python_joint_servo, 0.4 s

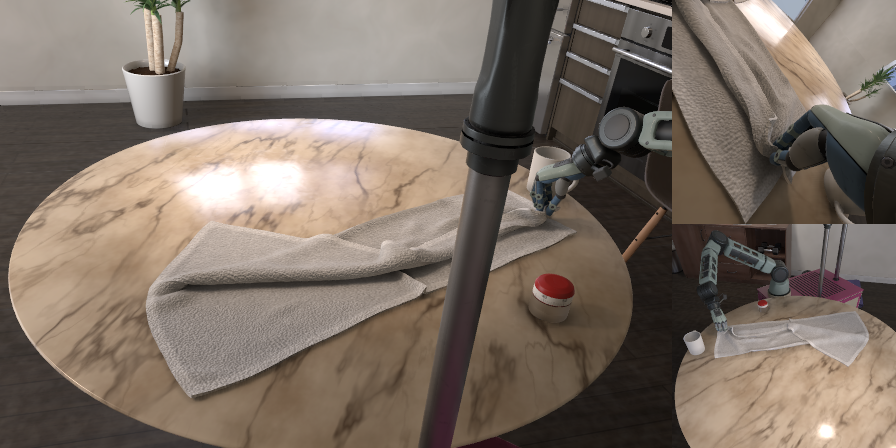R joints 20 56 73 96 -33 40 -39, 837 285 781, 0 1 -100, 1 100 1, 2, tips 12 30 105, 17 44 106, 7 45 106, -11 39 103, -23 40 92. Camera -310 122 1337, 75 43 -50, 52 -85 5
arm.servo_j([0.358, 0.978, 1.272, 1.667, -0.573, 0.703, -0.675])
arm.gripper.move(0.002)
arm.move_thumb(0.012, 0.030, 0.105)
arm.move_index(0.017, 0.044, 0.106)
arm.move_middle(0.007, 0.045, 0.106)
arm.move_ring(-0.011, 0.039, 0.103)
arm.move_little(-0.023, 0.040, 0.092)

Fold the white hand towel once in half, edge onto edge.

arm.servo_j([0.348, 0.984, 1.260, 1.670, -0.579, 0.690, -0.672])
arm.gripper.move(0.000)
arm.move_thumb(0.018, 0.069, 0.084)
arm.move_index(0.016, 0.024, 0.096)
arm.move_middle(0.004, 0.033, 0.100)
arm.move_ring(-0.010, 0.038, 0.102)
arm.move_little(-0.023, 0.041, 0.092)
